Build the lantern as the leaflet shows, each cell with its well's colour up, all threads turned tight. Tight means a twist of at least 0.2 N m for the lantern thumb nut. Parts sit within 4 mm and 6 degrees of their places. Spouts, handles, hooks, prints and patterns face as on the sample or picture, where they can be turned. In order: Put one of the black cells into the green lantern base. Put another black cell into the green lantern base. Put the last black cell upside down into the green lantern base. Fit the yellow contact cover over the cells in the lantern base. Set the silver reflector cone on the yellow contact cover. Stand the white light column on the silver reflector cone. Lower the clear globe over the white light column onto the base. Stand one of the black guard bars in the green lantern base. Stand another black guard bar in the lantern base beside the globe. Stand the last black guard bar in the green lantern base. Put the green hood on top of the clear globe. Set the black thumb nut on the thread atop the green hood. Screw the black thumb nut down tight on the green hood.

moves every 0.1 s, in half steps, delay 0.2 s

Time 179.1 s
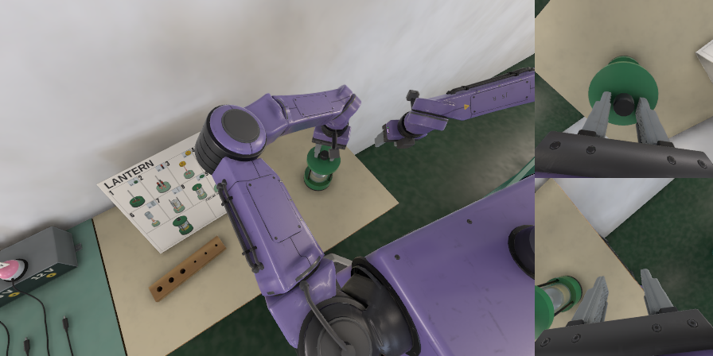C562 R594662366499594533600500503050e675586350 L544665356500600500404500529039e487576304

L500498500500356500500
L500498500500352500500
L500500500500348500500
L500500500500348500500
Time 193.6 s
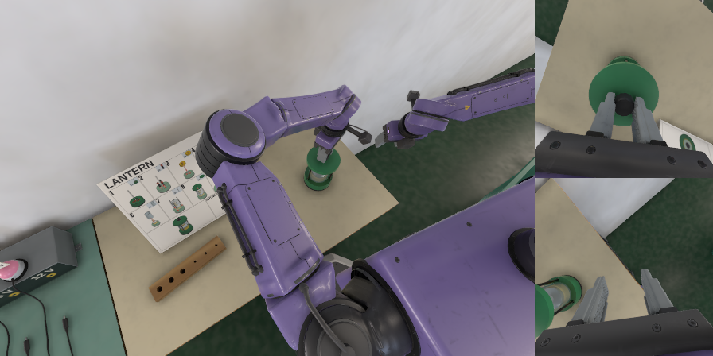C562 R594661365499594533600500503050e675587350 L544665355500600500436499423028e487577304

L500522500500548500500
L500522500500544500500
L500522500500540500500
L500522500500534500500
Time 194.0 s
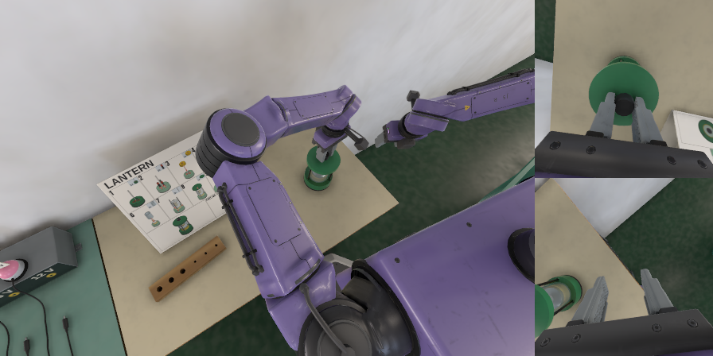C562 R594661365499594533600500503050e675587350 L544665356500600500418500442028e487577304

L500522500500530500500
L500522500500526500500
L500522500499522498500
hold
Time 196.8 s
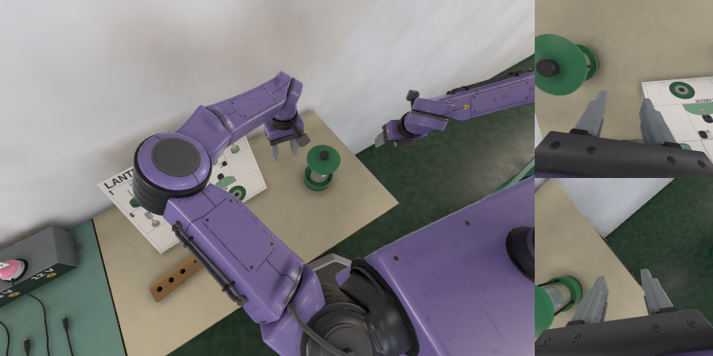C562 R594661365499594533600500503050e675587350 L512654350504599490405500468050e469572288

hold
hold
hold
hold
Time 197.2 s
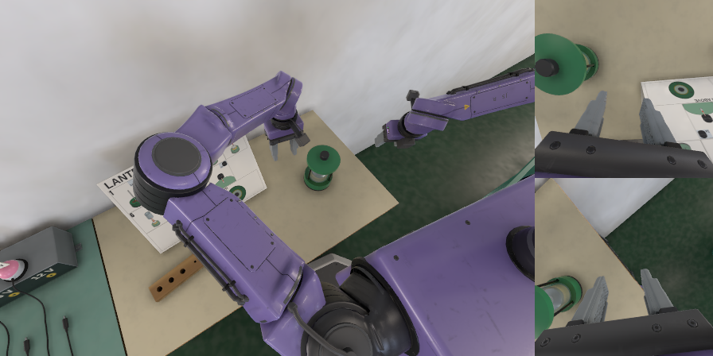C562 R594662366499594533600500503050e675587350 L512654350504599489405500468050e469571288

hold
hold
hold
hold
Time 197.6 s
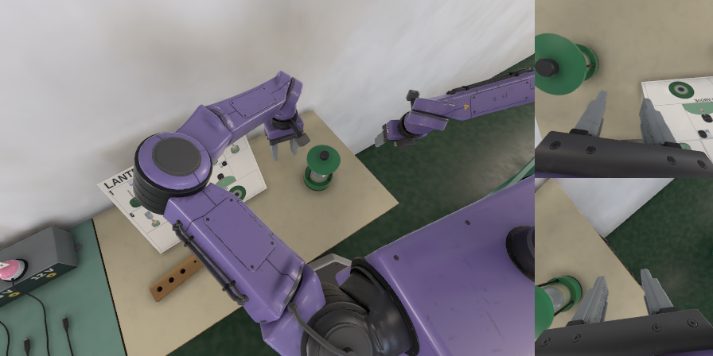C562 R594662366499594533600500503050e675587350 L512654351503599489405500467050e469571288

done
